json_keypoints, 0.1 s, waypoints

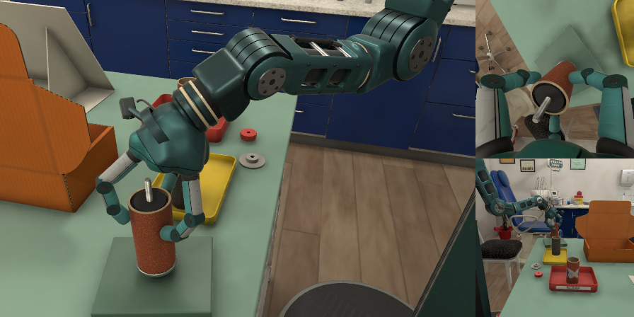R 273 484 966, 13 31 -94, -53 -78 -33, 50, tips 0 -33 144, 29 17 143, -29 17 143. Base. Camera -33 720 1320, 48 -67 -56, -80 -60 4
{"arm": {"points": [257.1, 446.8, 1079.2, 291.1, 510.9, 977.5, 254.5, 456.4, 954.6], "thumb": [0.0, -33.0, 144.0], "index": [28.7, 16.6, 142.8], "middle": [-28.7, 16.6, 143.0]}, "base": [0.0, 0.0, 0.000]}

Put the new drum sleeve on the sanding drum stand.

{"arm": {"points": [257.1, 446.7, 1079.1, 287.3, 505.2, 975.1, 258.3, 462.1, 957.0], "thumb": [0.0, -32.0, 144.0], "index": [24.7, 15.5, 141.9], "middle": [-24.7, 15.6, 142.0]}, "base": [-0.1, 0.0, 0.000]}
